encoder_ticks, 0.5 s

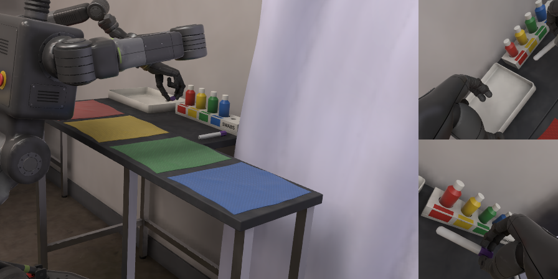R joints 108 8 -100 103 52 -104 111, 521 1 97, 20 -14 -97, 91 -35 24, 12, tips 15 34 124, 24 61 125, 6 61 125, -10 43 56, -22 42 51. L joints 101 66 -73 113 82 -74 28, 503 264 170, 0 -1 -100, -94 35 0, 62, tips 15 -8 124, 23 -85 126, 6 -86 125, -10 -40 66, -22 -39 59. Torso joints 192. Base. Camera -506 -1336 445, 65 71 -28, 75 -66 7
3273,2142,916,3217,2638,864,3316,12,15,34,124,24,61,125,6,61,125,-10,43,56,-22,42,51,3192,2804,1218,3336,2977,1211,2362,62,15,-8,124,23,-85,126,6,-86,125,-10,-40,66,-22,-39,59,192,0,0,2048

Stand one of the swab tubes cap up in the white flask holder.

3337,2170,847,3277,2573,892,3161,0,15,47,120,23,54,123,6,55,123,-10,43,56,-21,41,51,3192,2804,1218,3336,2977,1211,2361,62,15,-8,124,24,-85,126,6,-86,125,-10,-41,66,-21,-40,59,192,0,0,2048
